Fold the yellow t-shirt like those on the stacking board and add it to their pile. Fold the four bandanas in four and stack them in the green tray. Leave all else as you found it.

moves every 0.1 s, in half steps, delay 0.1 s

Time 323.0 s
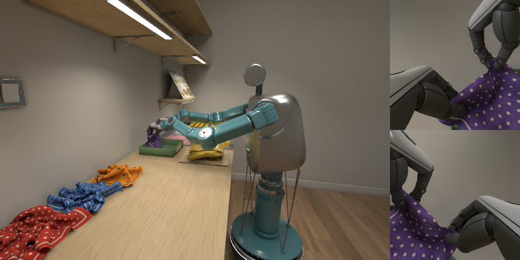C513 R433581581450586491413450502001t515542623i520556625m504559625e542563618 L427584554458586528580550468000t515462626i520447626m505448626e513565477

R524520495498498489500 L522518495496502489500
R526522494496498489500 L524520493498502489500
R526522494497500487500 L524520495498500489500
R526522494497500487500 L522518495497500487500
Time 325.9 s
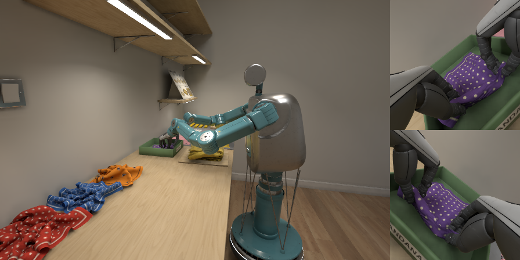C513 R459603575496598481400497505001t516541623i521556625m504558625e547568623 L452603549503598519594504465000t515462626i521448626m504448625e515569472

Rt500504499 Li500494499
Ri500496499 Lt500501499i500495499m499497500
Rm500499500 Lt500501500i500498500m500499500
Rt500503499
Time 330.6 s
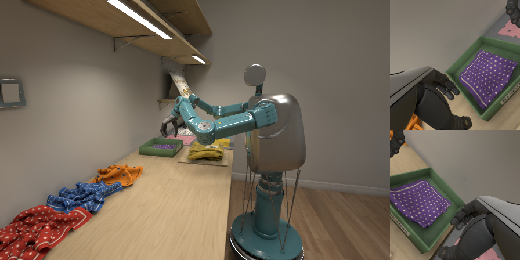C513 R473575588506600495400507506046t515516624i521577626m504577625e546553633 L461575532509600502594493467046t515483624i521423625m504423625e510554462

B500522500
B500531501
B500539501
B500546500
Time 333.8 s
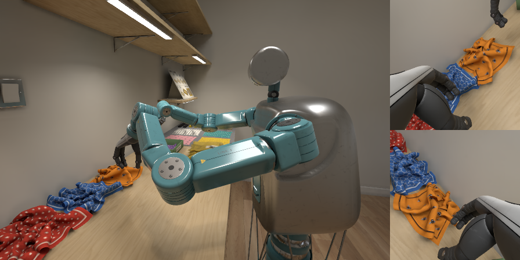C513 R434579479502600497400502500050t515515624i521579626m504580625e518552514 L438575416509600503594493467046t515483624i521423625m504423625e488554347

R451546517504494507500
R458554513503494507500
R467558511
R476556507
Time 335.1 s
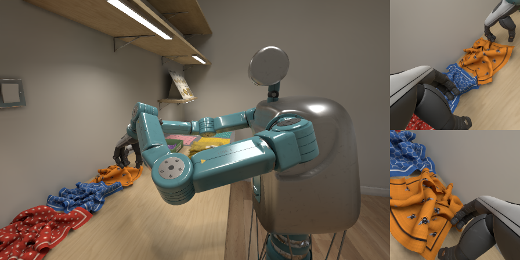C513 R419601483497600500400497496050t515515624i521579626m504580625e515556503 L438575416509600503594493467046t515483624i521423625m504423625e488554347

R500510498500496500500
R500516498500492500500
R499520496500490500500
R499522496500490500500
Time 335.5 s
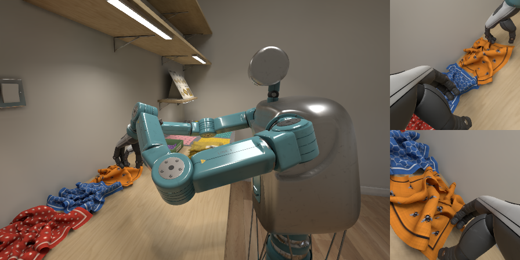C513 R419603483497600500400497492050t515515624i521579626m504580625e515557502 L438575416509600503594493467046t515483624i521423625m504423625e488554347

R499524496500490500500
R501518496500490500500
R500512498
R500506498500496500500
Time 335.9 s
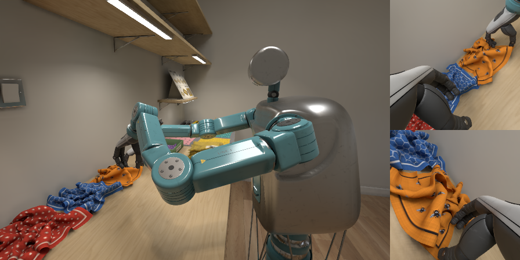C513 R419607482498600500401498485050t515515624i521579626m504580625e515558501 L438575416509600503594493467046t515483624i521423625m504423625e488554347

hold
R500500500500500500500
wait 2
R500502500
R500504500
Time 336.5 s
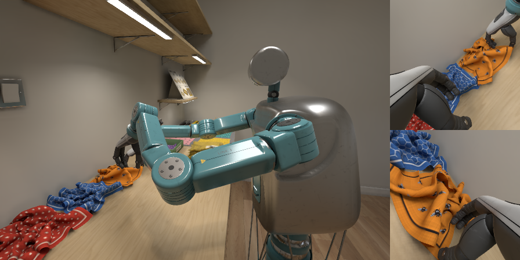C513 R419608482498600500401498484050t515515624i521579626m504580625e515558500 L438575416509600503594493467046t515483624i521423625m504423625e488554347

R500506500
R500506500
R500508500
hold
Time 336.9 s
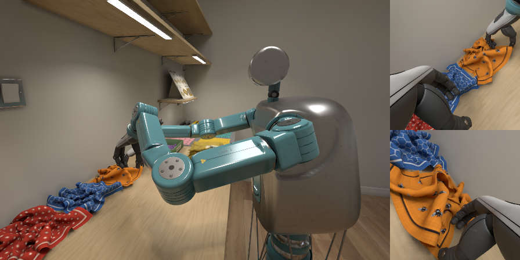C513 R419608482498600500401498484050t515514624i521579626m504580625e515558500 L438575416509600503594493467046t515483624i521423625m504423625e488554347

Rt501503500i500499500
R504508501t501508500i500495500m500498500
Rt501513498i500492499m500496499
R506506501t502514498i500491499m500495499
Rt501513498i500492499m500494499
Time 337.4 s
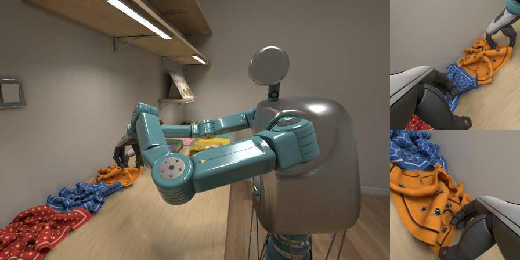C513 R420608482498600500401498484043t515519624i521575625m504578625e515559500 L438575416509600503594493467046t515483624i521423625m504423625e488554347

R506506501t501509499i500494499m500495500
R506506501t500506499i500495499m500495500
R505506503t500505499i500495499m500495500
R503506503t500504500
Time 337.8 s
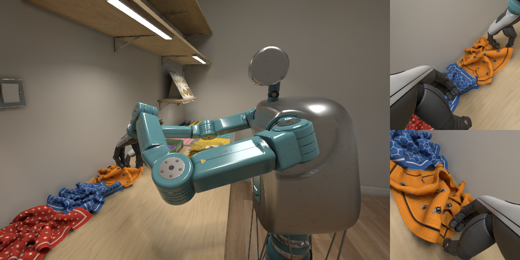C513 R421608482498600500401498484022t516532622i521567624m504572624e516560502 L438575416509600503594493467046t515483624i521423625m504423625e488554347

R506506501t500504500i500496500m500497500
R506506501t500504500i500496500m500497500
R506506501t500503500i500496500m500496500
R505508503t500503500i500496500m500496500
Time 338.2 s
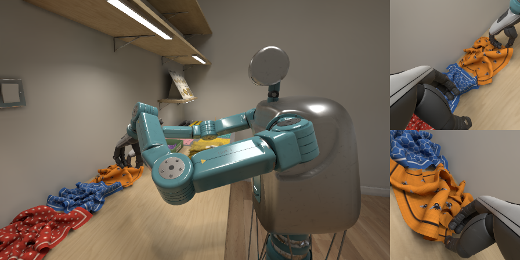C513 R422609482497600500401497484013t516537622i521562624m504567624e517561503 L438575416509600503594493467046t515483624i521423625m504423625e488554347

R505508503t500503499
R508508502t500503499i499497499m500497499
R508508502t500503499i499497499m500497499
R509508504
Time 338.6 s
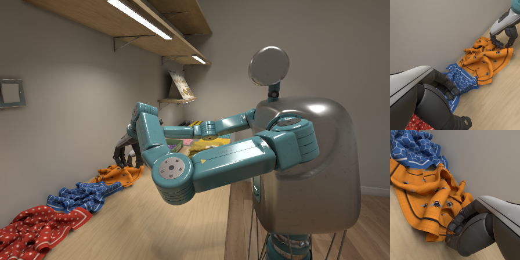C513 R422609482497600500401497484006t516540621i521558623m504563624e518562505 L438575416509600503594493467046t515483624i521423625m504423625e488554347

R516508504i500498500
R516508504t500502500
hold
Ri500497500m500499501
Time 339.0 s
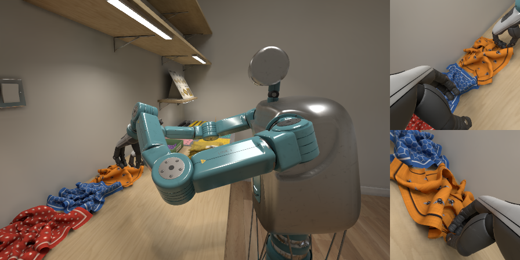C513 R425609483497600500401497484003t516541621i520557623m504561623e519563507 L438575416509600503594493467046t515483624i521423625m504423625e488554347

Rt500503500
R503510503m500498500
Rt501504499i500496499m500498500
Rt501505499i500495499m500497500
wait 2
R503500503500500498500t500506498i500494498m500498499
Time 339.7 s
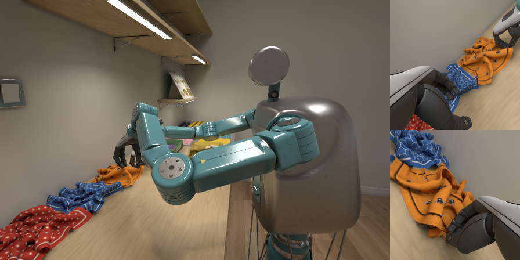C513 R425608483497600499401497484000t516542622i521557624m504558624e519563507 L438575416509600503594493467046t515483624i521423625m504423625e488554347

R507500504
R511490507m500498499
R514478510
R520468513
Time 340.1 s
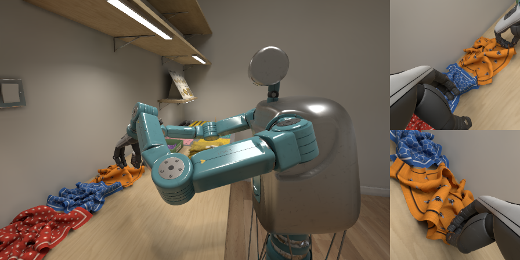C513 R426607484497600500401497484000t516543622i521556624m504557624e520563509 L438575416509600503594493467046t515483624i521423625m504423625e488554347

R526468519
R532472520500498498500
R536478521
R540482522500498498500
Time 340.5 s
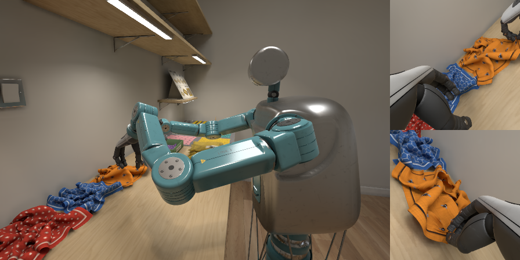C513 R432601488498600500401498483000t516543622i521556624m504557624e524563516 L438575416509600503594493467046t515483624i521423625m504423625e488554347

R542486524500496500500
R540488524
R540488522499498498500
R542490522499498498500
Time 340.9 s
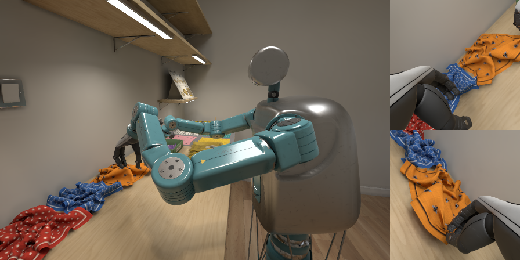C513 R441598492497600500402497481000t516543622i521556624m504557624e530564524 L438575416509600503594493467046t515483624i521423625m504423625e488554347

R542490522500496498500
R542494522
R542494522
R542496522500498500500
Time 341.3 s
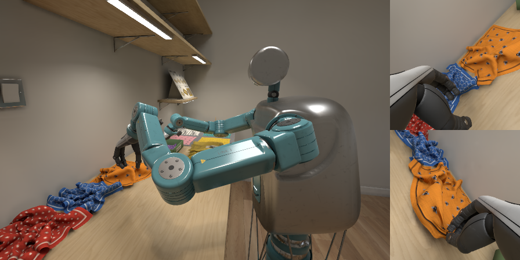C513 R448596497498600500402498479000t516543622i521556624m504557624e537564531 L438575416509600503594493467046t515483624i521423625m504423625e488554347

R542496520
R542496520
R542498520499498498500
R539498519
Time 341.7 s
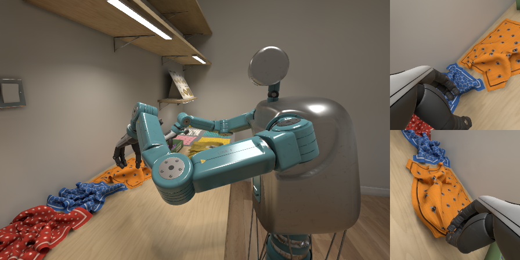C513 R458595502498600500402498478000t516543622i521556624m504557624e545564537 L438575416509600503594493467046t515483624i521423625m504423625e488554347

R531500516500498498500e532488522
R524500512
R517500508500498500500
hold
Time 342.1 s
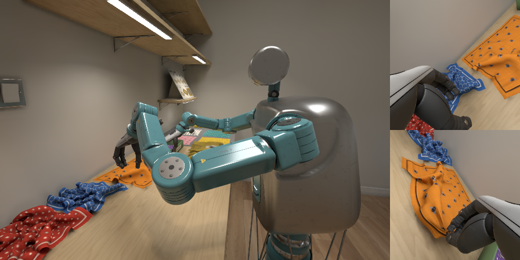C513 R465595505499600500403499477000t516543622i521556624m504557624e552562542 L438575416509600503594493467046t515483624i521423625m504423625e488554347

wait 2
R500500500
hold
L501500504t500502500i500498500m500498500
L502500511500504500500
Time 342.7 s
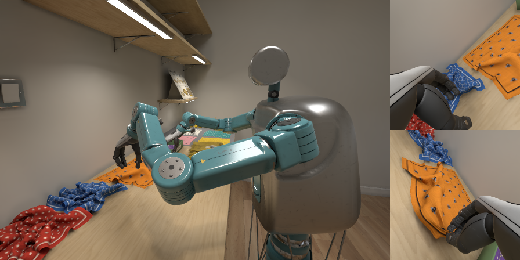C513 R465595505499600500403499477000t516543622i521556624m504557624e553562542 L438575416509600503594493467046t515483624i521423625m504423625e488554347

L503500521500508502500
L506502534501512502500
L508504545501516504500
L511508556501520504500
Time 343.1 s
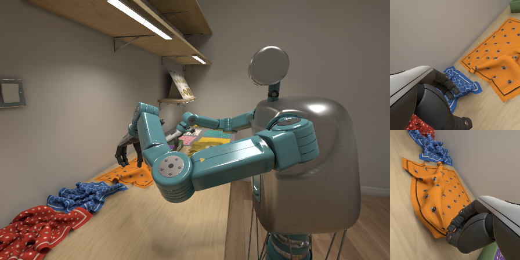C513 R465595505499600500403499477000t516543622i521556624m504557624e553562542 L438575421508600502593494463049t515485624i521421625m504421625e487554350

L510512562501524506500
L509516564501526506500
L508520560501528506500
L505526555501530506500
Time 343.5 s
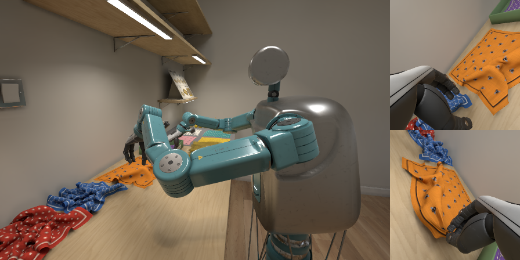C513 R465595505499600500403499477000t516543622i521556624m504557624e553562542 L440577433504600501585497448049t515485624i521421625m504421625e487555357

L501530546503532507500
L498534534503532507500
L493540521501526506500
L489552512
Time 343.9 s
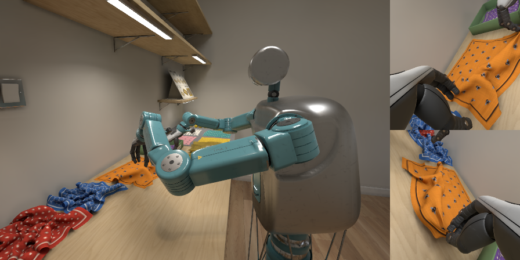C513 R465595505499600500403499477000t516543622i521556624m504557624e553562542 L441583443500600502572501430049t515485624i521421625m504421625e488557362

L488558505
L491554502
L494542501
L496530499
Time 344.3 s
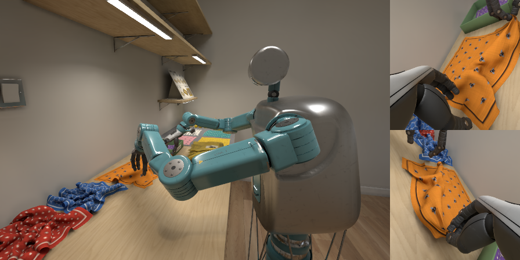C513 R465595505499600500403499477000t516543622i521556624m504557624e553562542 L438594444499600502567502426049t515485624i521421625m504421625e489562363

L498518500
L499510498
hold
L500500500
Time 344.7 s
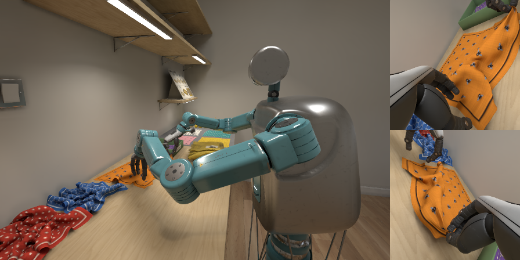C513 R465595505499600500403499477000t516543622i521556624m504557624e553562542 L438599444499600502567502426049t515485624i521421625m504421625e490564364

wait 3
L500504500
L500510500
L500520500
L500526500
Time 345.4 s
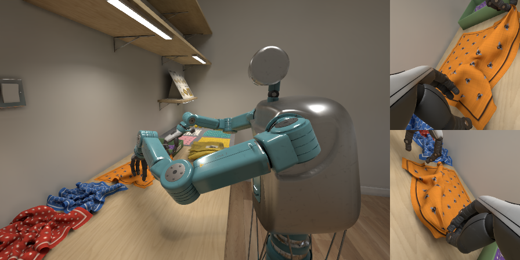C513 R465595505499600500403499477000t516543622i521556624m504557624e553562542 L438600444499600502568502426049t515485624i521421625m504421625e490564364

L500528500e503508497
L500528500e503508497
L498522500e503506497
L500516500
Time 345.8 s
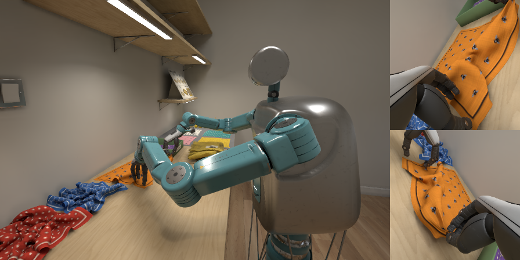C513 R465595505499600500403499477000t516543622i521556624m504557624e553562542 L438605444499600502568502426049t515485624i521421625m504421625e491566363

hold
L500502500
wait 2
L500502500
L500504500
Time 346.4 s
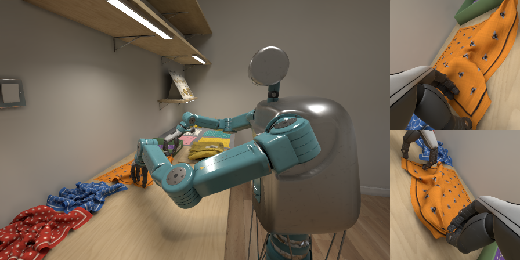C513 R465595505499600500403499477000t516543622i521556624m504557624e553562542 L438607444499600502568502426049t515485624i521421625m504421625e491567363

L500506500
L500506500
L500506500
L500508500
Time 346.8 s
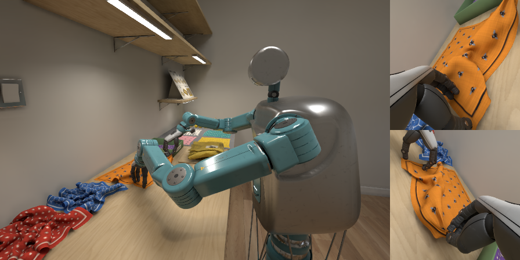C513 R465595505499600500403499477000t516543622i521556624m504557624e553562542 L438608444499600502568502426050t515485624i521421625m504421625e491567363

Lt500497500i500501500m500501500
L502506499t500492500i500504500m500503500
L503506497t501487498i499507499m500504499
L503506495501500502500t501486498i499508499m500504499
L503506495t501487498i500507499m500505499
